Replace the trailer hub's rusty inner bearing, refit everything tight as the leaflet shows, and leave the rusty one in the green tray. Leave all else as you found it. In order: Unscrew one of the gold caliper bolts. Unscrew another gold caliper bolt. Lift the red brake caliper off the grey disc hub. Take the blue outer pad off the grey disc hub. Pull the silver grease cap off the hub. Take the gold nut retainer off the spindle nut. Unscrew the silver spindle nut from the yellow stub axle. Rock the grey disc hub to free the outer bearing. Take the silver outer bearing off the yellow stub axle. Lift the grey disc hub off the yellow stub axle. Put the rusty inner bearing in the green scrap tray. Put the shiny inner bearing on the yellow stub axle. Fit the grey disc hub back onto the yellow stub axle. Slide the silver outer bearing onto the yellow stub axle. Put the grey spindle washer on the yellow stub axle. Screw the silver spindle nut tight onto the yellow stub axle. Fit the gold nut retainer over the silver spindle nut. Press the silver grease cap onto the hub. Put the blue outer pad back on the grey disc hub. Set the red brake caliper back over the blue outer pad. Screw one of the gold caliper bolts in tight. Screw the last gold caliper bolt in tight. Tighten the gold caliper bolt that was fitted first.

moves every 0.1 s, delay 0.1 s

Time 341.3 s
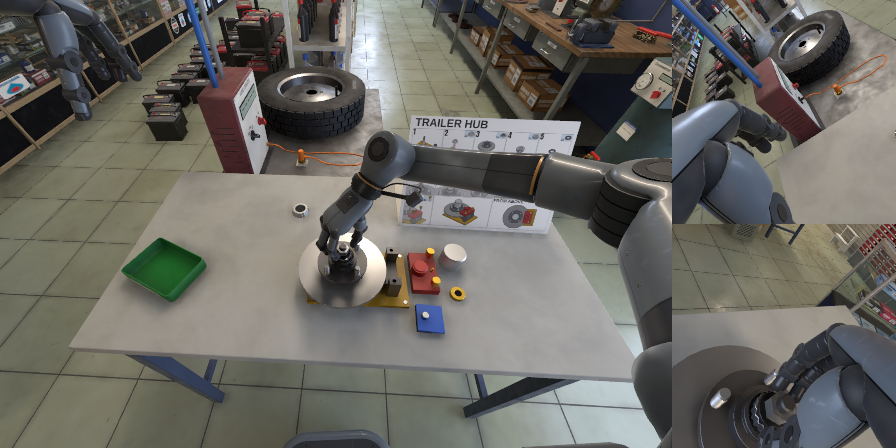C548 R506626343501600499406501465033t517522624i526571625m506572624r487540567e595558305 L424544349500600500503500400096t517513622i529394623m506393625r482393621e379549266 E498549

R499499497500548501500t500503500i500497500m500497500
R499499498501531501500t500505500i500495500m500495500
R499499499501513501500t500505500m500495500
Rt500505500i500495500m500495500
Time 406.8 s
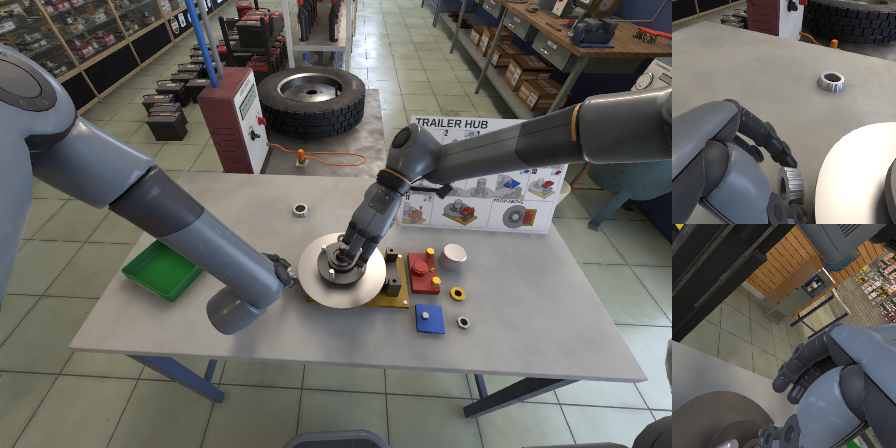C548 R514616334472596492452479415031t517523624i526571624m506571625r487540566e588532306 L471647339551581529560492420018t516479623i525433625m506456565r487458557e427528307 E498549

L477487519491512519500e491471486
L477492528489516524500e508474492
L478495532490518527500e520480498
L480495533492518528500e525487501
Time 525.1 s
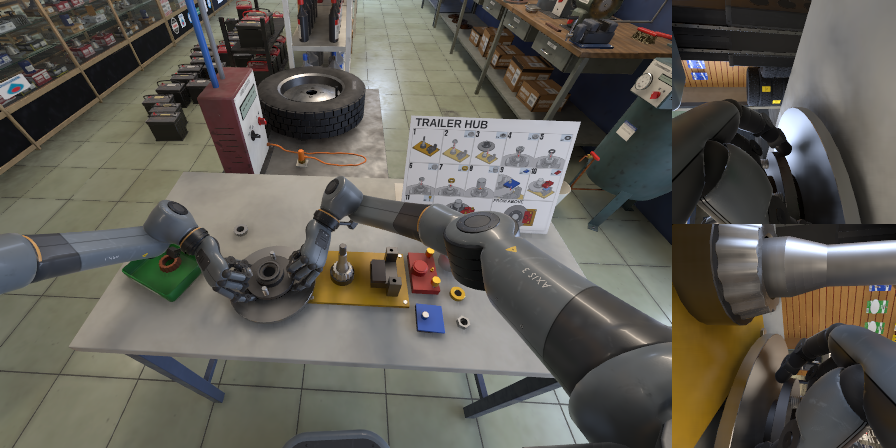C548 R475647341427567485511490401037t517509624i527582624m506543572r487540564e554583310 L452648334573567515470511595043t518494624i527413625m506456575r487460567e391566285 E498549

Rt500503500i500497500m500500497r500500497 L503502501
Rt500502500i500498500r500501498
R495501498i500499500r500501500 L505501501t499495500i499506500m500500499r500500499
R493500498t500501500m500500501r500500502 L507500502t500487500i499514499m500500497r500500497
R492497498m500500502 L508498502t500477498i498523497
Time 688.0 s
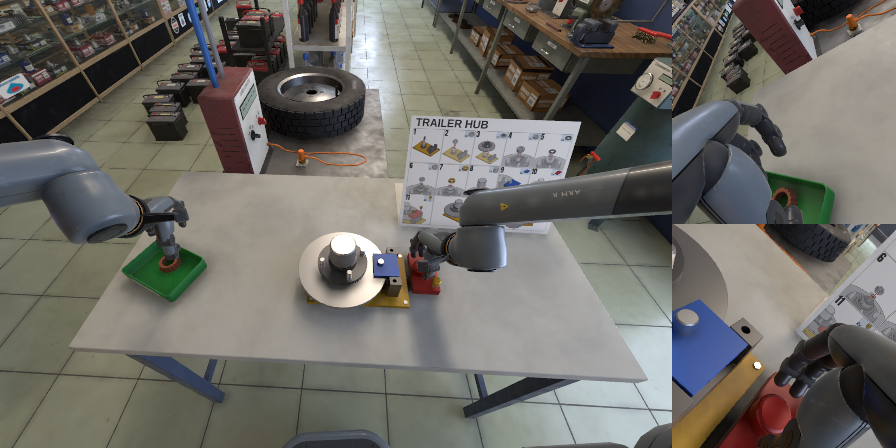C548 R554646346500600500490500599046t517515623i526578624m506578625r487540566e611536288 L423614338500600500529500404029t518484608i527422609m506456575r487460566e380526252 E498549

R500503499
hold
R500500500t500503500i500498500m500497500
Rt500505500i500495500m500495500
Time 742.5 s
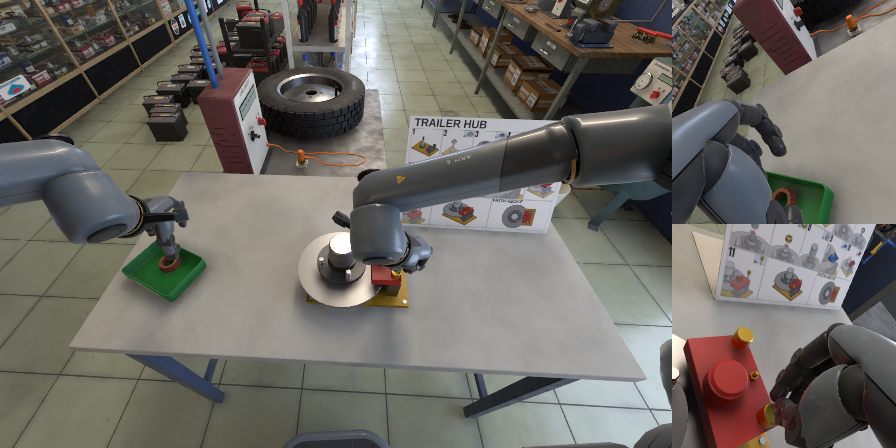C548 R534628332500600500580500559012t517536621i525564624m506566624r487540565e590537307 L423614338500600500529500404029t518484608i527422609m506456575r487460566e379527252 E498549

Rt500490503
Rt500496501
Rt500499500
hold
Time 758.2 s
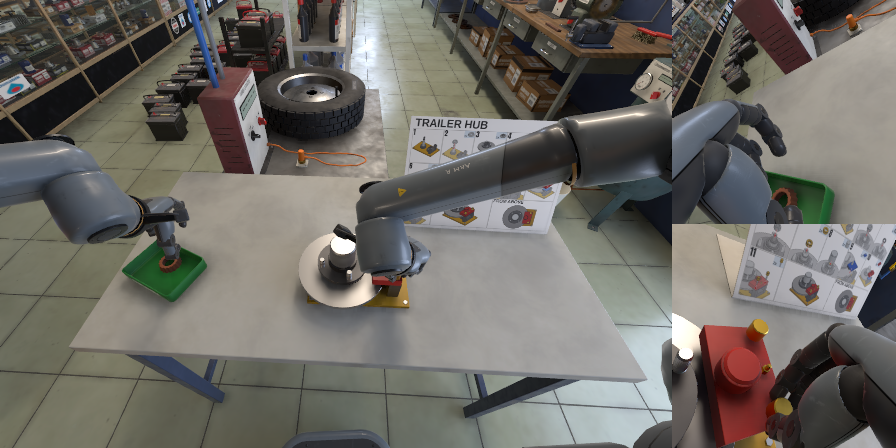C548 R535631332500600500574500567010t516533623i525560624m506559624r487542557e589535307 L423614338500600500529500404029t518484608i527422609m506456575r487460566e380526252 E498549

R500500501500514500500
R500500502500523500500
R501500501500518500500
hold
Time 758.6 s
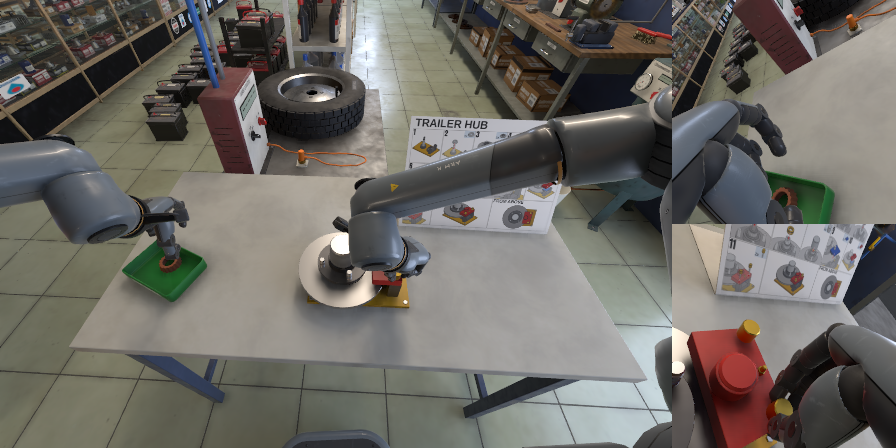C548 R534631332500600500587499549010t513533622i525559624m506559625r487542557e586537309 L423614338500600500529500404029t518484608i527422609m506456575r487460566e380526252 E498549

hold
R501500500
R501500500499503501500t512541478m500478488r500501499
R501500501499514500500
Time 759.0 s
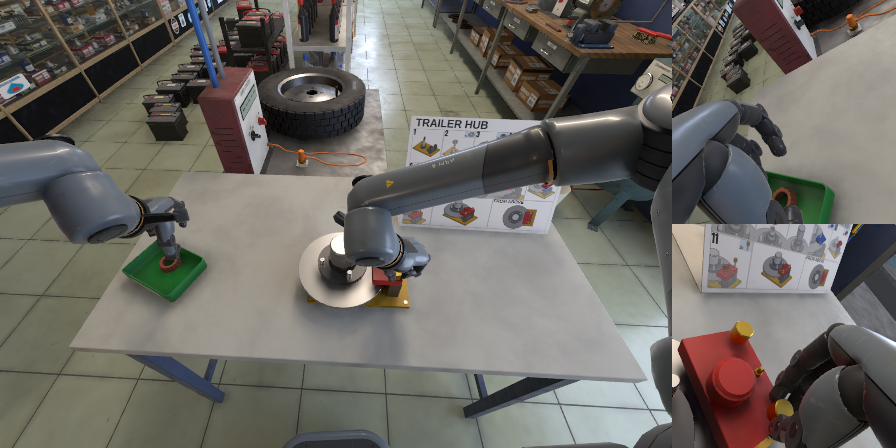C548 R534631332500600501588499547009t513533622i525559624m506559625r487542557e586538309 L423614338500600500529500404029t518484608i527422609m506456575r487460566e380526252 E498549

R501500501500524500500
R501500500500518500500
R501500500
Rt516541477i499486493m500477486
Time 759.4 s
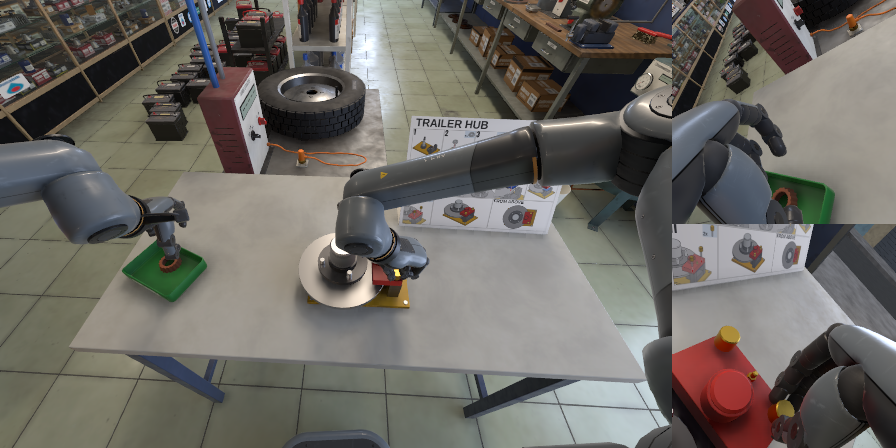C548 R534631332501600500597499525009t510533622i524557623m506560625r486543556e584540310 L423614338500600500529500404029t518484608i527422609m506456575r487460566e380526252 E498549

hold
Rt513533485i499489495m500482490
Rt504512497i500496499m500493498
Rt500499500i500500501m500500501
Rt500499500i500501500m500501500
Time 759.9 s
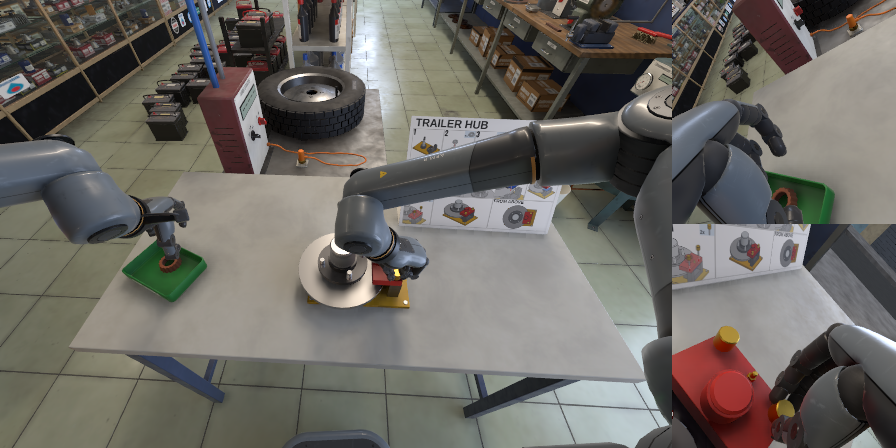C548 R534631332500600500597500525011t510532623i525558624m506560625r486543556e584540310 L423614338500600500529500404029t518484608i527422609m506456575r487460566e380526252 E498549

Rt500499500i500501500m500502500
Rt500499499i500502499m500503499
Rt501496500i501506500m500507500r500499502
Rt504496500i501508500r500499505
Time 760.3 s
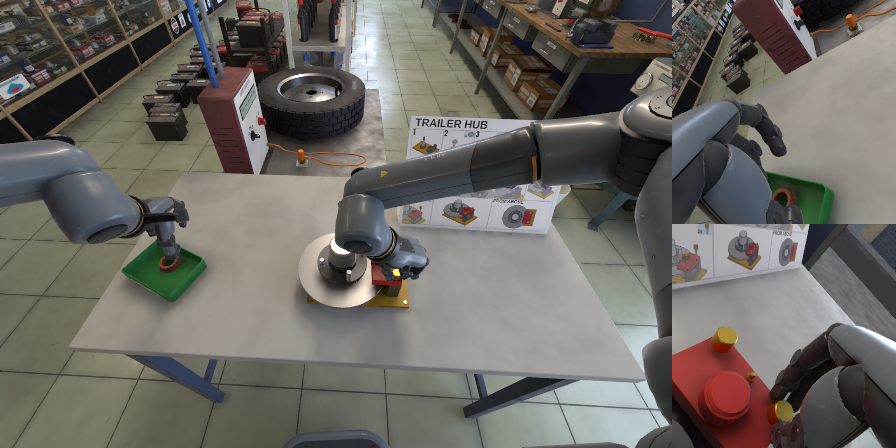C548 R534631332500600500597500524016t510529622i525561624m506563624r486543556e584540310 L423614338500600500529500404029t518484608i527422609m506456575r487460566e380526252 E498549

Rt505498501i500505501m500503500r500499505
Rt504500501i500501501r500499505
Rt503501501m500499500r500499505
Rr500499504
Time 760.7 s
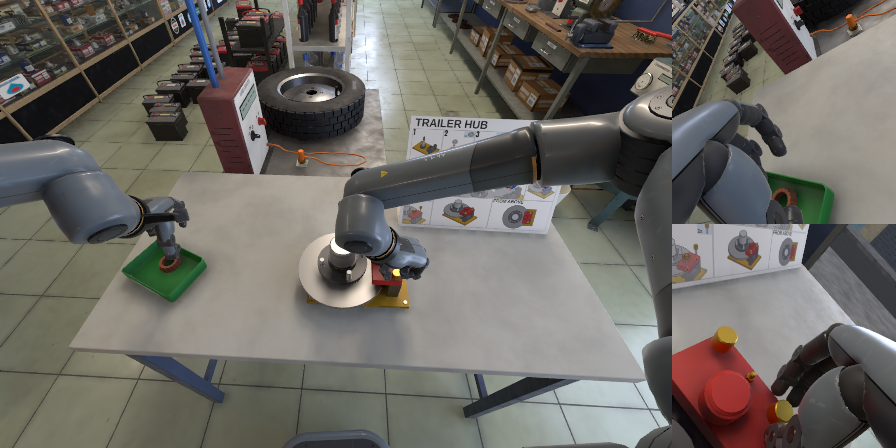C548 R534631332500600500597500524024t515526623i525567625m506567625r487541562e584540310 L423614338500600500529500404029t518484608i527422609m506456575r487460566e379526252 E498549

Rr500499503
Rt501501500
hold
R500498500t501500500
R500489500
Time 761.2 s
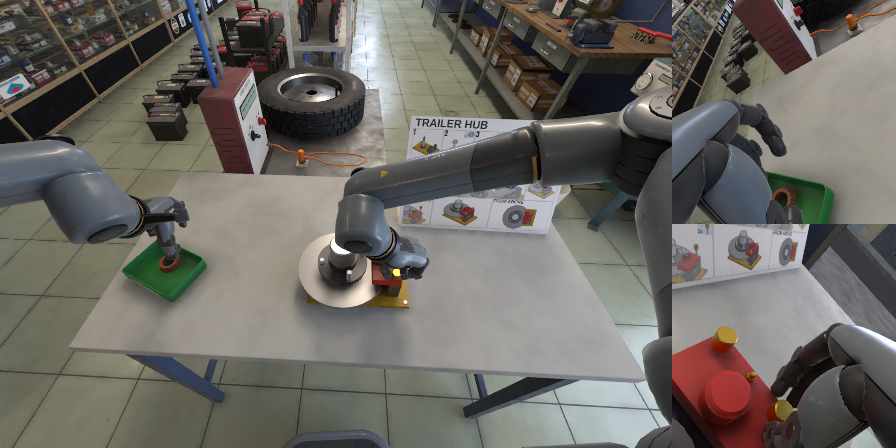C548 R534631332500600500597500524023t517527624i525566625m506567625r487540566e584540310 L423614338500600500529500404029t518484608i527422609m506456575r487460566e380526252 E498549

R500480501500497500500t500498500i500503500m500502500
R500481507500482500500
R501487514500465501500i500502500e513480488
R502494517500454501500e520480483
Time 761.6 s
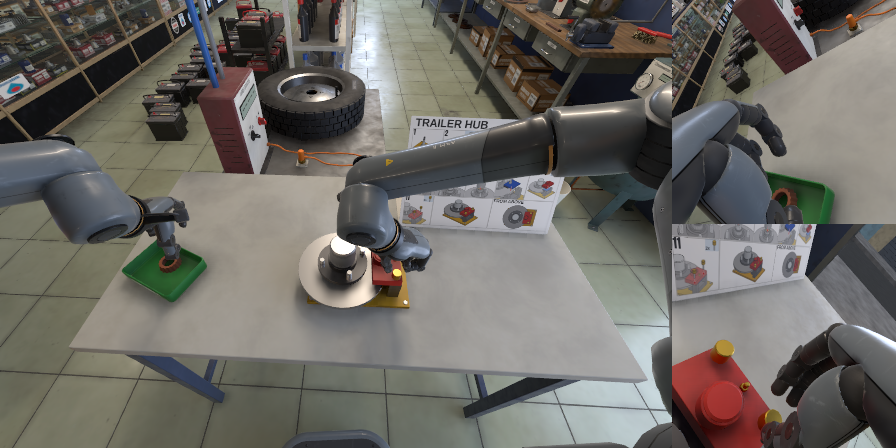C548 R534624335500600500591500542026t517525624i525569625m506568625r487540566e589533307 L423614338500600500529500404029t518484608i527422609m506456575r487460566e380526252 E498549

R502498519501450501500
R502499520501448501500
R501499520501448501500
R501500519501449501500
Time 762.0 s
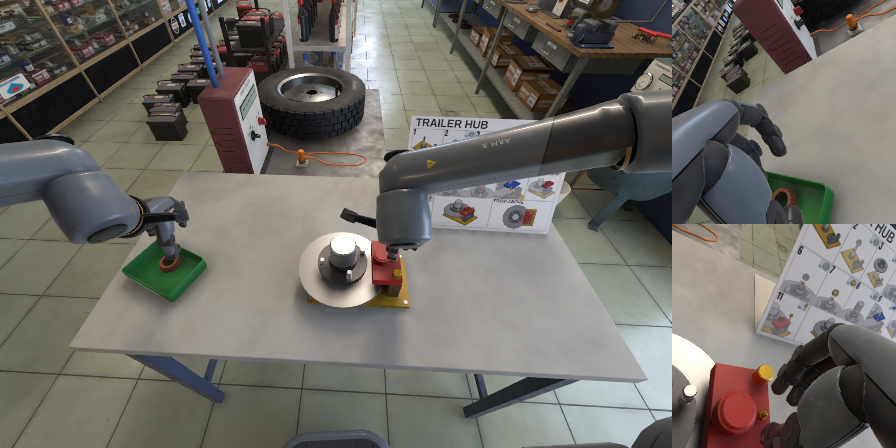C548 R535623343500600499537501593027t517525624i525569625m506568625r487540566e601528296 L423614338500600500529500404029t518484608i527422609m506456575r487460566e380527252 E498549

R502501518501451501500e523496475
R502504517501458501500
R501509514501467502500
R501514509501481502500
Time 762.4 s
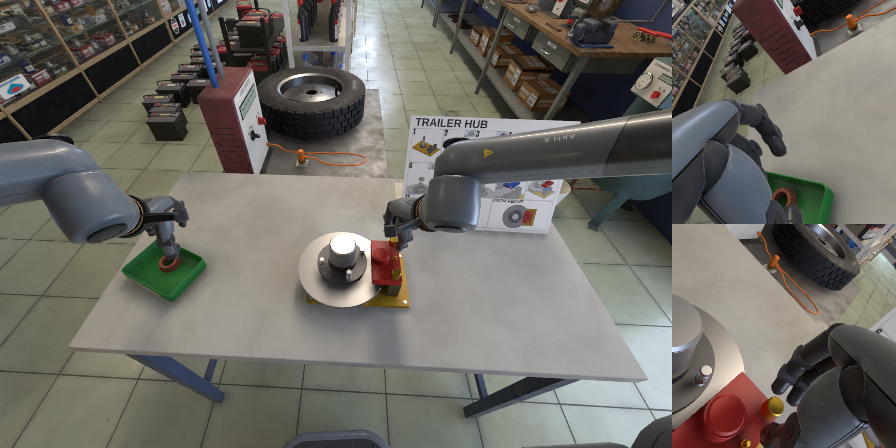C548 R536624351501600499470501595027t517525624i525569625m506568625r487540566e607528290 L423614338500600500529500404029t518484608i527422609m506456575r487460566e379527252 E498549

R501516504
R500511500
R500504499
hold
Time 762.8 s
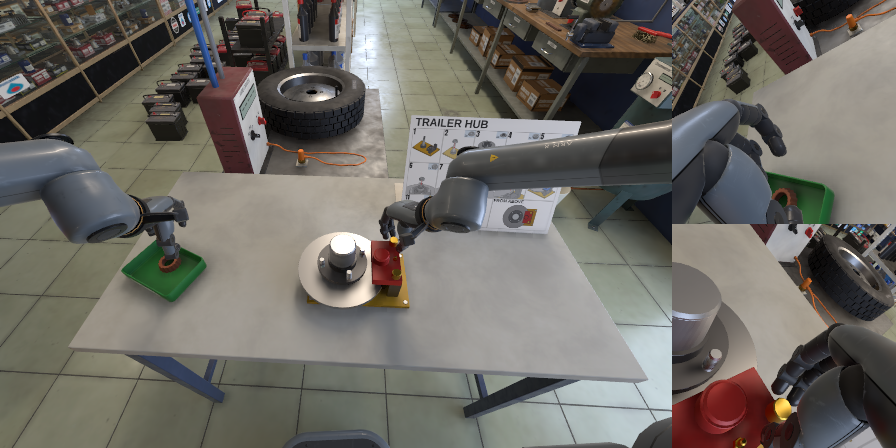C548 R536629352500600500459500591027t517525624i525569625m506568625r487540566e607530291 L423614338500600500529500404029t518484608i527422609m506456575r487460566e379526252 E498549

hold
Rt500503500i500497500m500498500
Rt500506500i499495500m500495500
Rt500506500i499495500m500495500
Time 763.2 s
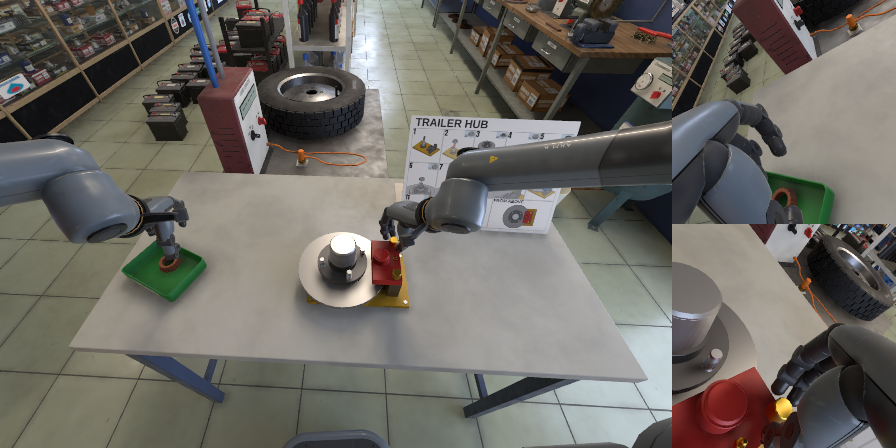C548 R536629352500600500460500591022t517528624i525566625m506566625r487540566e607530291 L423614338500600500529500404029t518484608i527422609m506456575r487460566e379526252 E498549

Rt500505500i499494500m500495500
Rt500505500i499494500m500495500
R500500500t500505500i500499500m500499500
Rt500505499i500497499m500497499
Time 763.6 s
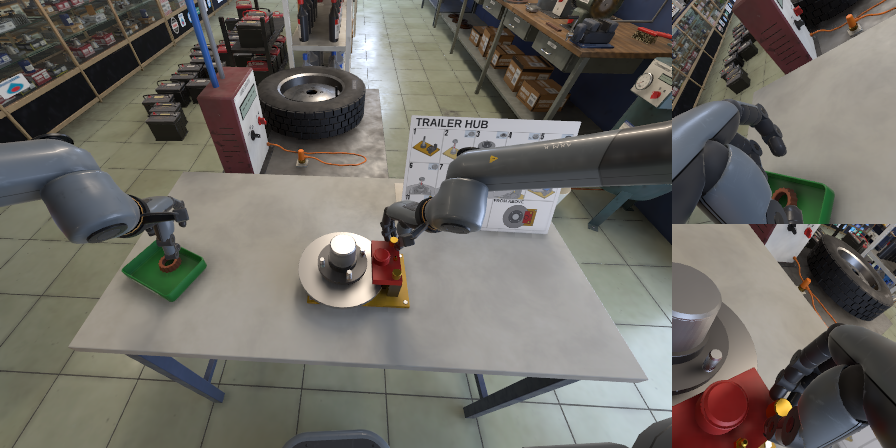C548 R536629352500600500460500591013t517533624i525562625m506563625r487540566e607530291 L423614338500600500529500404029t518484608i527422609m506456575r487460566e379526252 E498549

Rt502514495i499492497m500493497r500500498
Rt503523490i499487495m500488494r500500497
Rt503525490i499486495m500487494r500500497
Rt503525490i499486495m500487494r500500497
Rr500500497
Rr500500497
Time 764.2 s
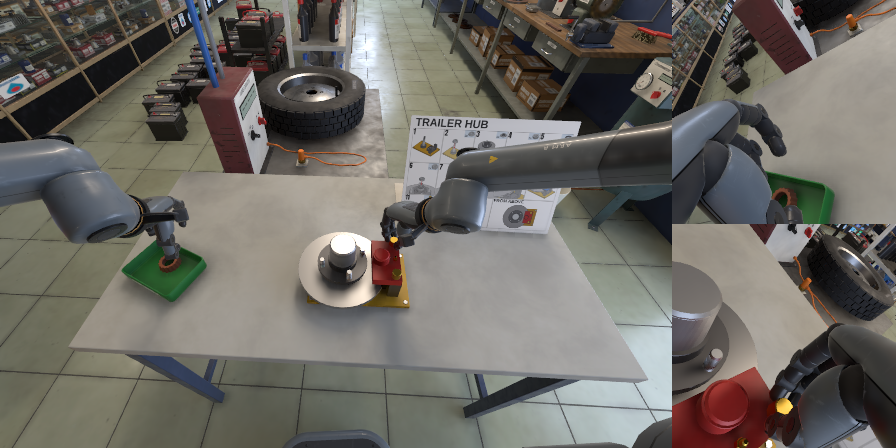C548 R536630352500600500460500591010t517534623i525561625m506561624r487540562e607530291 L423614338500600500529500404029t518484608i527422609m506456575r487460566e379526252 E498549

Rr500500497
hold
R500500500500502500500r500501498
R500500499499517499500e501509503
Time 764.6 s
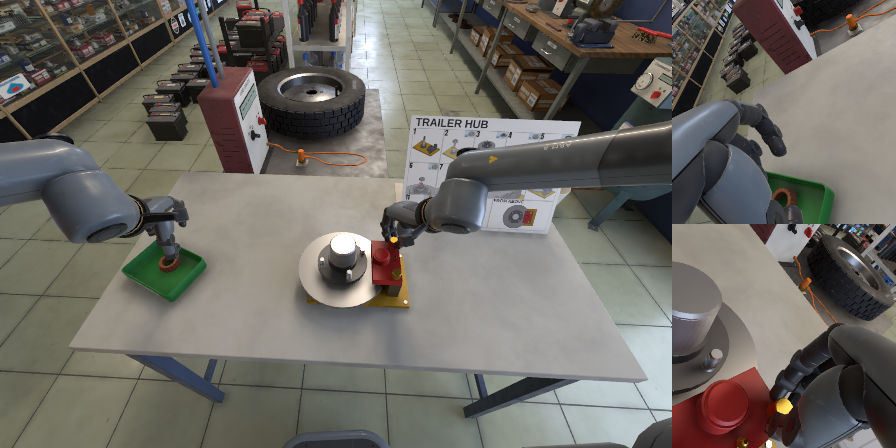C548 R536630352500600500461500592010t517534623i525560624m506561624r487541559e607530291 L423614338500600500529500404029t518484608i527422609m506456575r487460566e379526252 E498549

R500500500499536499500
R500500501500548499500r500501499
R500500501500553499500
R500501501500554499500e466511530
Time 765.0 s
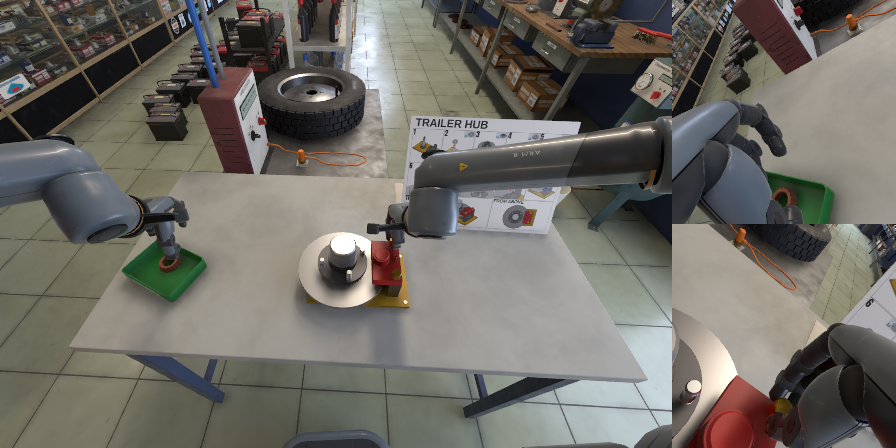C548 R536630353499600500525500597010t516534623i525561625m506561624r487542557e601536299 L423614338500600500529500404029t518484608i527422609m506456575r487460566e380526252 E498549

R500501501499554499500
R501501502499555499500
R501501501499555499500e465514521
R501501501499554499500
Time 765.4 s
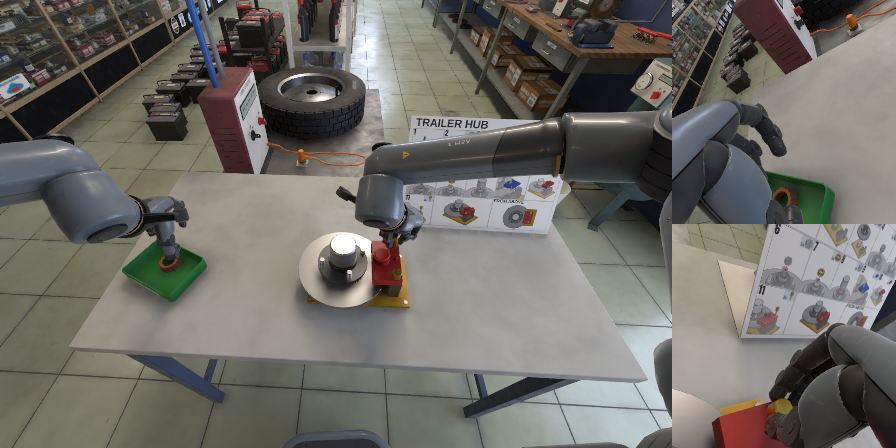C548 R535629353499600500588500547010t516534623i525560624m506561624r487542557e587542309 L423614338500600500529500404029t518484608i527422609m506456575r487460566e380526252 E498549

R501501501499554499500
R501501501499554499500
R501501501500554500500e482518505
R501502500500554500500e487511504
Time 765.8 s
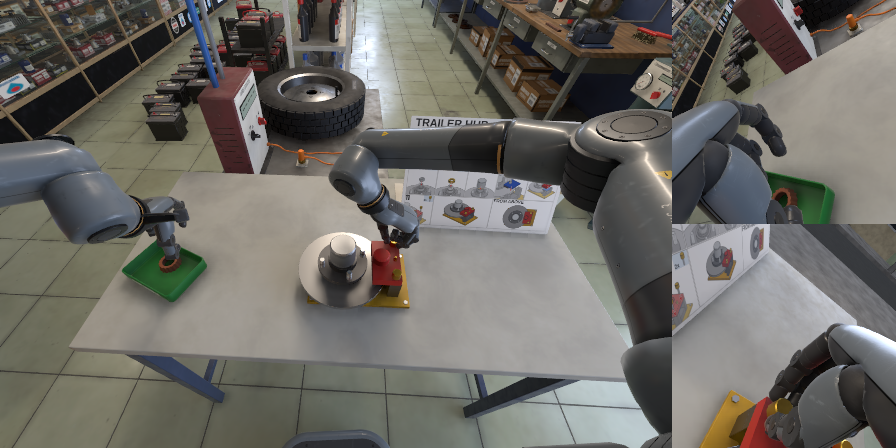C548 R535629353500600500594500467010t516534623i525560624m506561624r487542557e577550314 L423614338500600500529500404029t518484608i527422609m506456575r487460566e380526252 E498549

R502502500500554500500e493511502
R502501500500554500500
R501501500500555500500
R501501500500555501500
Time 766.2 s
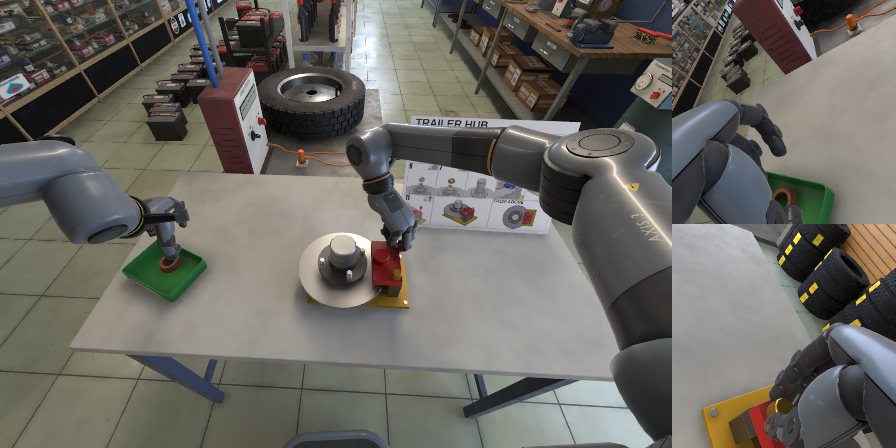C548 R535630353501600500539500408010t516534623i525560624m506561624r487542557e576556313 L423614338500600500529500404029t518484608i527422609m506456575r487460566e380526252 E498549

R501501500500554501500
R501501500500554500500
R501501500501555500500
R500501500501555501500
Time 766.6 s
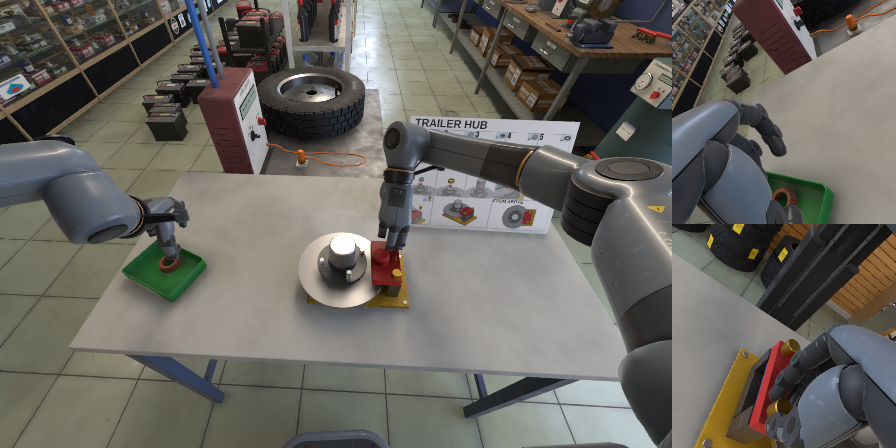C548 R536630352501600499460500408010t516534623i525560625m506561624r487542557e589561308 L423614338500600500529500404029t518484608i527422609m506456575r487460566e379527252 E498549

R500501500501555500500
R500500500501555500500
R500500500501555500500
R500500500501554501500
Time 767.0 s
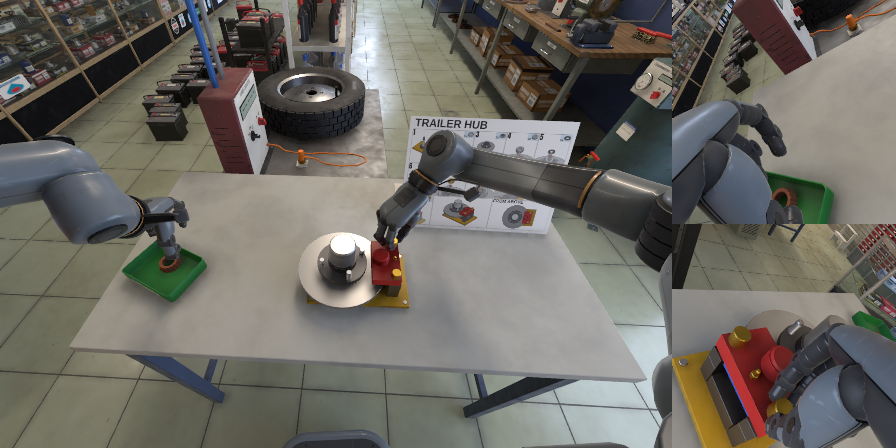C548 R536630352501600499405501468010t516534623i525560625m506561624r487542557e606561296 L423614338500600500529500404029t518484608i527422609m506456575r487460566e379527252 E498549

R500500500501554501500t504524490m500489495r500501499
R499499500501541501500t502512496i499494498m500494498
R500499500502521501500t500499500i500501500m500499500r500499500
R500499501501507500500m500501500r500499501
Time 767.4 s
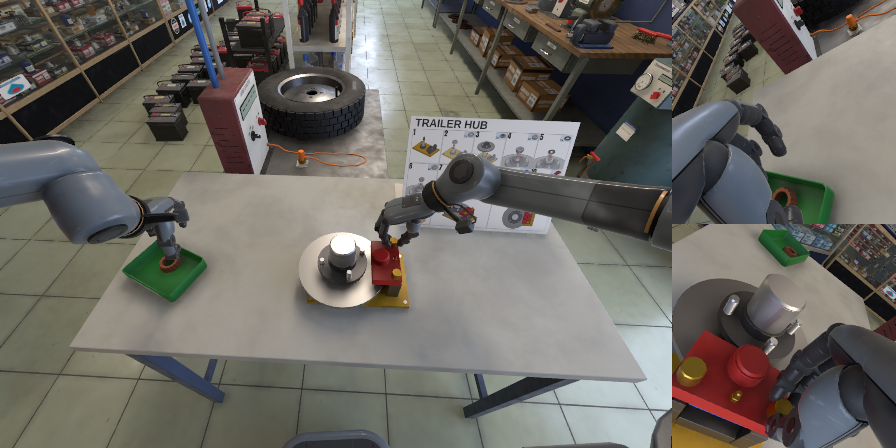C548 R536630352500600499403500526012t516533623i525561625m506562625r486543556e615555286 L423614338500600500529500404029t518484608i527422609m506456575r487460566e379527252 E498549

Rt500499500i500502500m500502500
R500500500501500500500t500499500i500502500m500502500
Rt500498500i500503500m500503500
Rt500495500i500504500m500503500r500499504
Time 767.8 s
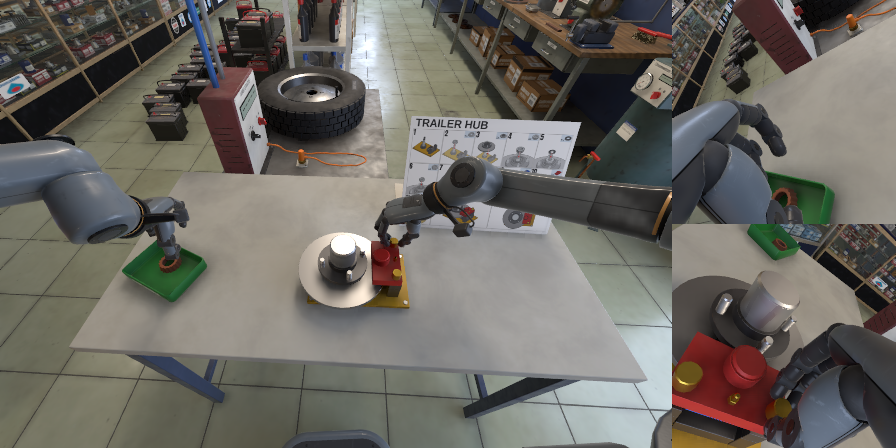C548 R536630352500600500404500528017t516531624i525564625m506564625r487542557e615555286 L423614338500600500529500404029t518484608i527422609m506456575r487460566e379526252 E498549

R500499500500498500500i500502500r500499505
R500499501500482500500t501498500r500499506
R501498501500460499500r500499505
R500498501500448499500r500500504
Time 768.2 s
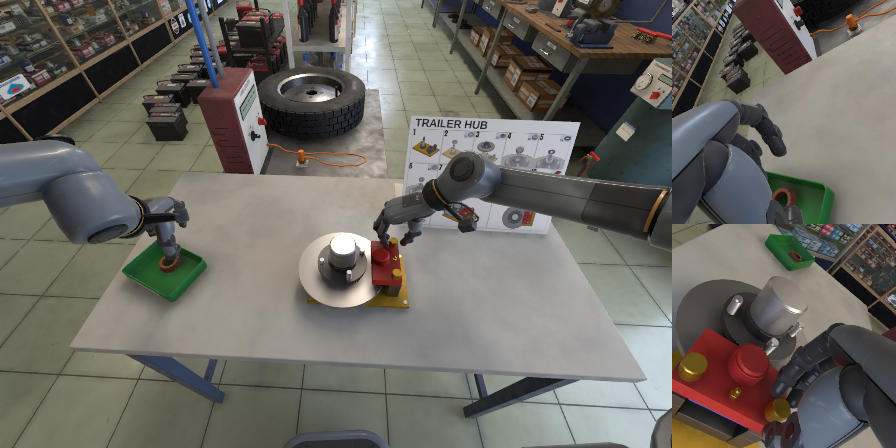C548 R536630352500600500400500498023t517527624i525566625m506566625r487540564e612558290 L423614338500600500529500404029t518484608i527422609m506456575r487460566e379527252 E498549

R500497502500446500500
R499497502499446500500
R499499501500445499500r500500501
R499500500500445499500
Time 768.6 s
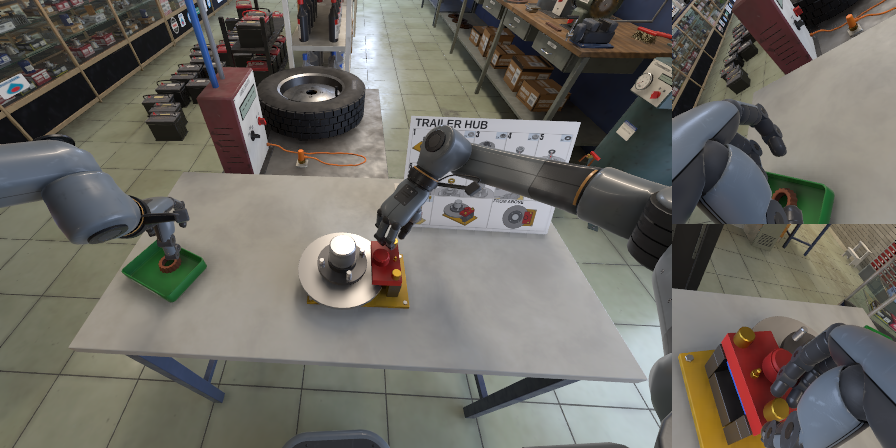C548 R536629352499600500433500425023t517527624i525566625m506566625r487541566e597562303 L423614338500600500529500404029t518484608i527422609m506456575r487460566e379526252 E498549

R499500500500445499500e458492525
R499500501500445499500
R500500501501445499500
R500500500501445499500
